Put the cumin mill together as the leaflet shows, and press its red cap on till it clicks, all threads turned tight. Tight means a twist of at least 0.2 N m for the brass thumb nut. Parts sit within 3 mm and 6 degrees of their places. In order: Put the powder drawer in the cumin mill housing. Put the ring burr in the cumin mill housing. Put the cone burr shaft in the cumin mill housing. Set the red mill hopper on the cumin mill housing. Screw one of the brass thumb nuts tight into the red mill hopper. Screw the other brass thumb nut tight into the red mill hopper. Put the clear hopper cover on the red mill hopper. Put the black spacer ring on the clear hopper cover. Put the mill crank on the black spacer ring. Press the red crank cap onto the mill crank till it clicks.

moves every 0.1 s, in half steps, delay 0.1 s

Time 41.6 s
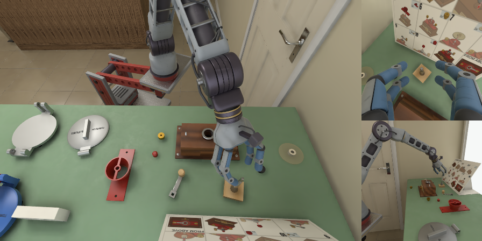C554 R538610289528580447412500453057t519463647i518536646m482537647r482464647e489530407

R506516495t500507500i500493500m500493500r500507500
R508524491t500510500i500490500m500490500r500510500
R506530489t500511500i500489500m500489500r500511500
R507544486t500503499i500496499m500496499r500504499
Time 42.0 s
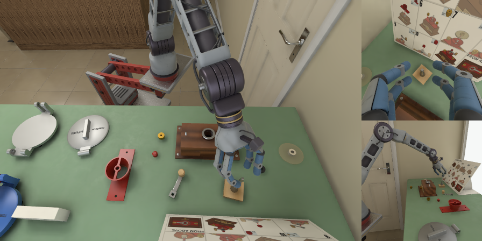C554 R539615288528580447412500453037t519474647i518527646m482527647r482473647e490532404

R508552485t500512497i500483496m500483495r500517495
R510554484t500502500i500499500m500498500r500502500
R508550485i500501501r500499501
R506540489t500508498i500489497m500489497r500511497
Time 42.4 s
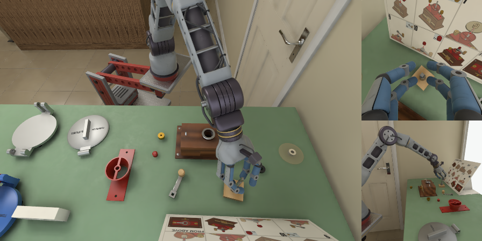C554 R541626284528580447412500453026t519479646i518521646m482521646r482480646e493537398

R505526493t500500501i500501501m500500501r500499501
R502514496t500504499i500494499m500494499r500506499
Rt500495501i500506502m500507502r500493502
Rt500497501m500505501
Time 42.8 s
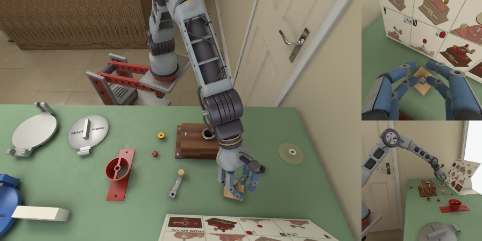C554 R541629283528580447412500453018t519482646i518517645m482516645r482484645e493538396

hold
Rm500493501r500507501
Rm500488498r500511498
Rm500488497r500512497
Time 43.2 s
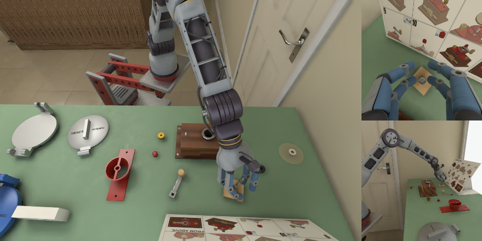C554 R541629283528580447412500453026t519479647i518520646m482514646r482486646e493538397

Rm500487496r500513496
Rm500487495r500512496
Rm500486494r500513495
Rm500486493r500513494
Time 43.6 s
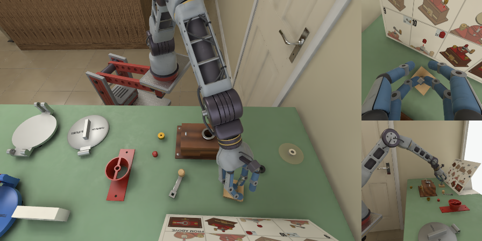C554 R541629283528580447412500453026t519479647i518521646m482511646r482490645e493538397

hold
hold
Rm500487494
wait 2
R500490500
R500480500
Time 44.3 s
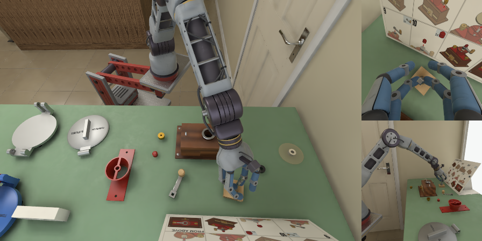C554 R541629283528580447412500453026t519479647i518521646m482510645r482490645e493538397

R500472500
R500470500
R500470500
R500474500
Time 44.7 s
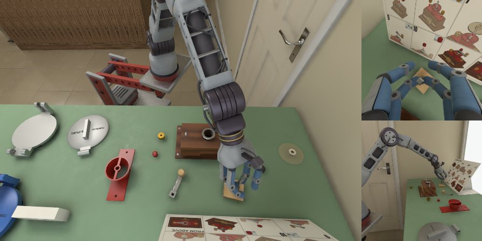C554 R541623283528580447412500453026t519479647i518521646m482510645r482490645e493537398

R500484500
hold
hold
R495482515500498500500
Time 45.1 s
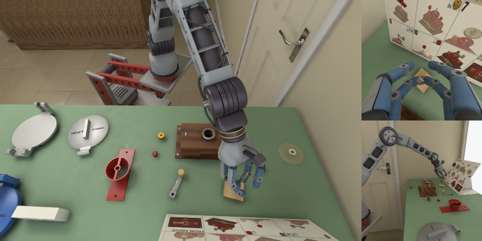C554 R541621283528580447412500453026t519479647i518521646m482510645r482490645e493536399

R486464533500496500500
R473450555502492499500
R466454571503488500500
R463452582502486499500
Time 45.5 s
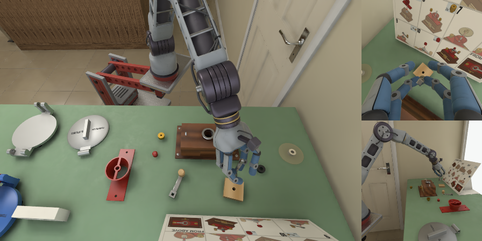C554 R536612294531580449414501448026t519479647i518521646m482510645r482490645e488528409

R461460586503486497500
R459464588504486499500
R461470589503486500500
R462482585503488500500
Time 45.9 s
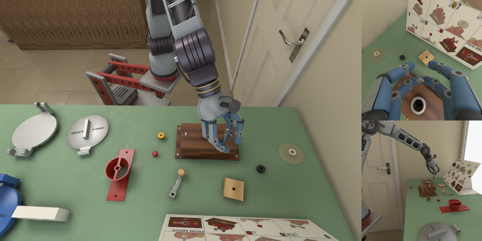C554 R528604312537580454420502440026t519479647i518521646m482510645r482490645e480519426

R466496577503490497500
R476510549502492499500
R487518525
R497518508
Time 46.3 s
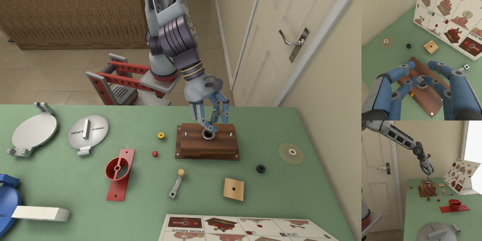C554 R523605324540580456423503436026t519479647i518521646m482510645r482490645e476516435

R498510504
hold
R500502500
hold
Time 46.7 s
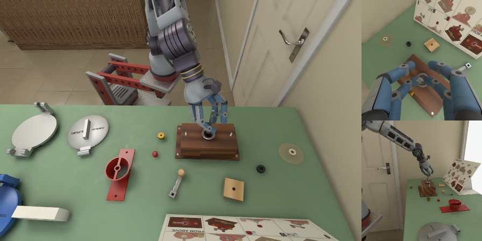C554 R523607324540581456423503436026t519479647i518521646m482510645r482490645e476516435

hold
hold
R500518503
R500536503501498502500
R500542500
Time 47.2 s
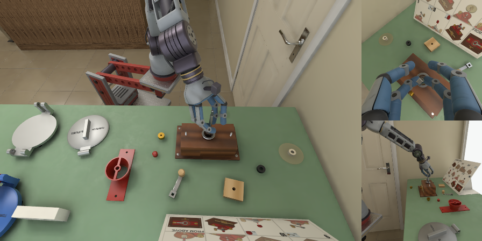C554 R523611325540581457424503435026t519479647i518521646m482510645r482490645e477516433

R500538500500498500500
R500532500
R498524501
R498512501
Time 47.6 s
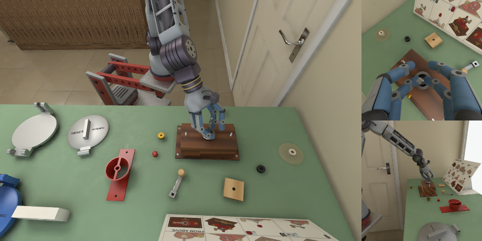C554 R523618325540581457424503435026t519479647i518521646m482510645r482490645e478517430

R500504500
hold
R500500500
Rm500507500r500493500
Rm500507499r500493499
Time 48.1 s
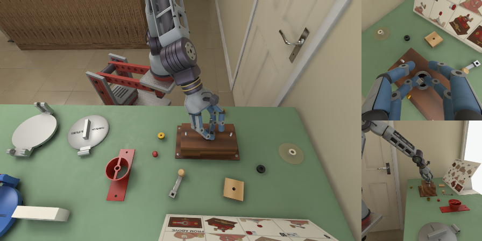C554 R523618325540581457424503435026t519479647i518521646m482510645r482489645e478517430

hold
Rm500508500r500492500
Rm500508501r500492501
Rm500506502r500494502
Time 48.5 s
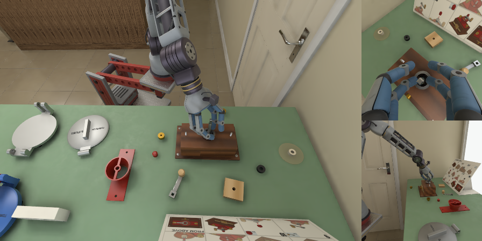C554 R523618325540581457424503435026t519479647i518521646m482519645r482481645e478517430

Rr500498502
hold
hold
Rm500499500
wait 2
R495480504t500496500i500504501m500502501r500498500
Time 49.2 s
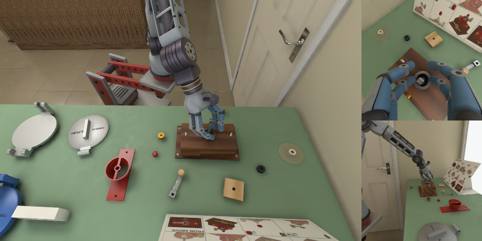C554 R523618325540581457424503435026t519479647i518521646m482523646r482477647e478517430

R491458511t500493500i500508501m500506501r500494500
R488444513t500490500i500511500m500509500r500491500
R488444513t500489500i500512500m500511500r500489500
R486442515t500489500i500512500m500511500r500489500
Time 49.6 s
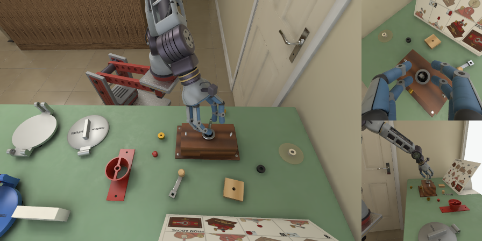C554 R521608327540581457424503435047t519468647i518531647m482531647r482469647e476515437

R484444512t500489500i500512500m500511500r500488500
R471452504503504500500t500489500i500511500m500511500r500488500
R455466491504512502500t500489500i500511500m500512500r500488500
R428486478508528503500t500489500i500511500m500512500r500489500
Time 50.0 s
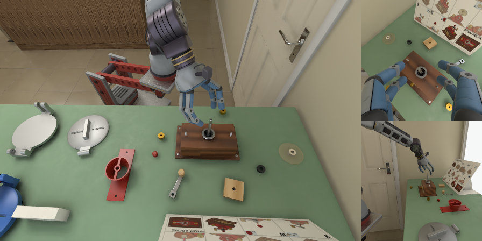C554 R514598328538582457422504438075t519454647i518545647m482545647r482455647e473514442

R406504467514544507500t500489500i500512500m500512500r500489500
R392516461512556508500t500491499i500510499m500510499r500491499
R391522459511562509500
R391528459507564508500t500498500
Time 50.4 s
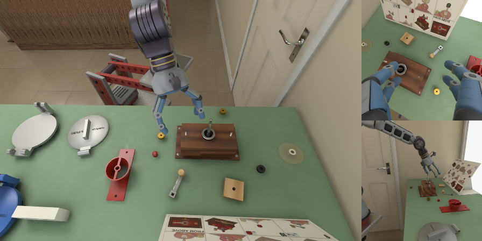C554 R493600320518587454404504471099t519442646i518557647m482557647r482444647e472515438

R391532456502564509500i500501500m500501500
R393534458497566508500r500499500
R394538459494566508500
R395542458488564508500
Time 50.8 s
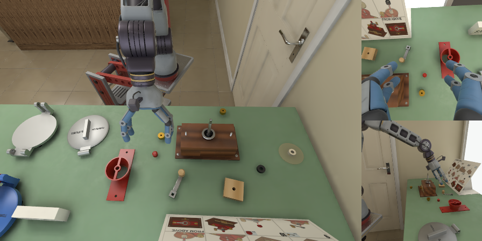C554 R469607312491587452402500517100t519442647i518558646m482558646r482442646e471517430

R397548457485562507500
R405552460484550506500
R418554465485536505500
R446548478493520504500
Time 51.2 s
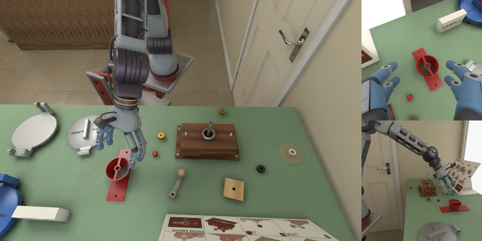C554 R448618303470582450414500552100t519442647i518558647m482558647r482442646e468522418

R474540485
R491526492
R497514497
R500504500
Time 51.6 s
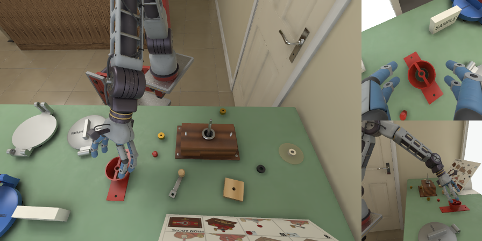C554 R444623301468581451416500554100t519442647i518558647m482558647r482442646e467524413

R500502500
R499502498
hold
hold
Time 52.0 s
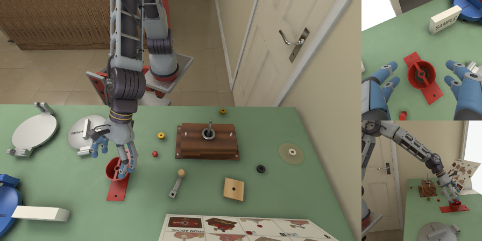C554 R444624301468581451416500554100t519442647i518558647m482558647r482442646e467524413

hold
R498516494t500501500i500499500m500499500r500501500
R495532488t500507500i500491501m500491501r500510501
R493542485t500501500i500498500m500498500r500502500
R494540487t500503500i500495500m500495500r500506500
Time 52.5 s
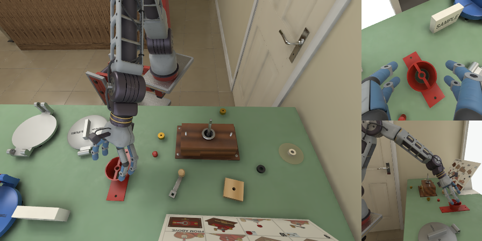C554 R444628300468581451416500554092t519446647i518554647m482554647r482447647e467526409

R495536488t500499500i500502500m500502500r500498500
R496524493
R497512497i500502500m500502500
hold
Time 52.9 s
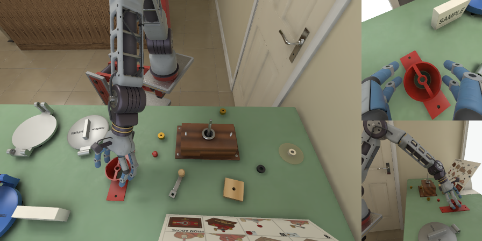C554 R443635297468581451416500554093t519445647i518554647m482555647r482446647e466529405

hold
Rm500491500r500508500
Rm500484501r500516501
Rm500484501r500516501
Rm500484500r500516500
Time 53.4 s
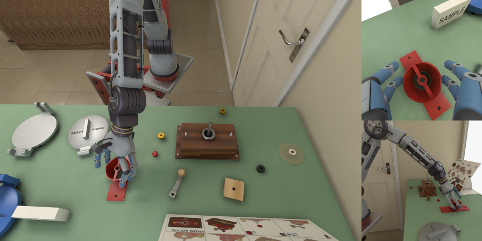C554 R442635298468581451416500554094t519445647i518555647m482545647r482456647e466529405

Rm500484499r500516499
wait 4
R500490500
R500480500
R500474500
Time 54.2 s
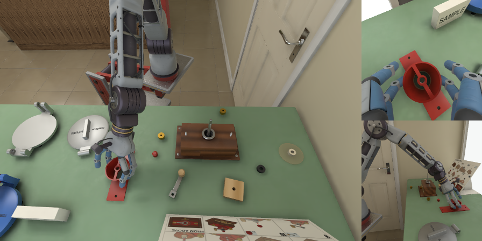C554 R442634298468581451416500554094t519445647i518555647m482543648r482458648e466528406

R500476500
R500484500
hold
hold
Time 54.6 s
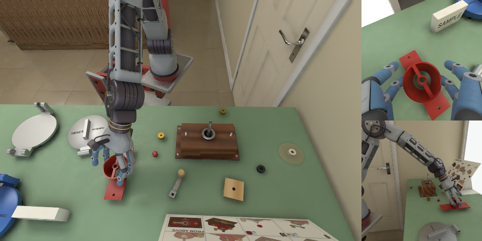C554 R442630298468581451416500554094t519445647i518555647m482543648r482458648e466527408

R519482507502496499500
R541464514504490499500
R565444523510474499500
R579436527517458498500
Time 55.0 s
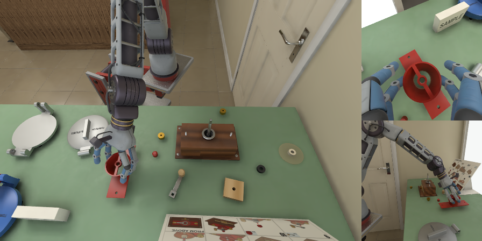C554 R448625300471582451413499550094t519445647i518555647m482543648r482458648e468524413

R588426532519446497500
R593426531519438494500
R594426533516434494500
R595428531512434492500
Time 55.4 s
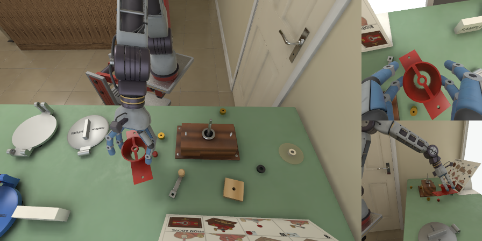C554 R468610306492588454401497511094t519445647i518555647m482543648r482458648e470519424

R597430533506432492500
R597430533503432492500
R598432534498432491500
R601438535494434490500
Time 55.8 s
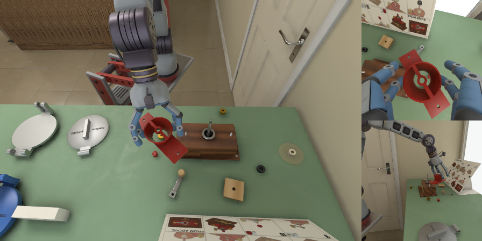C554 R489596313517590459407501463094t519445647i518555647m482543648r482458648e472516432

R602444536490434488500
R604450535487436488500
R601466535485446489500
R593488531488460492500
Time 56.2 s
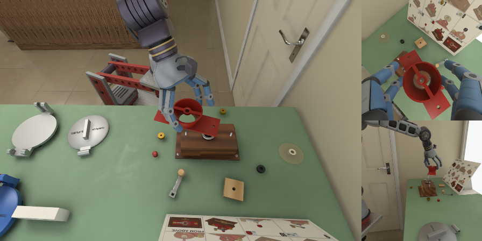C554 R511584321541584465433502426094t519445647i518555647m482543648r482458648e473515436

R566520522492476494500
R539546514497488497500
R515558505
R504554502
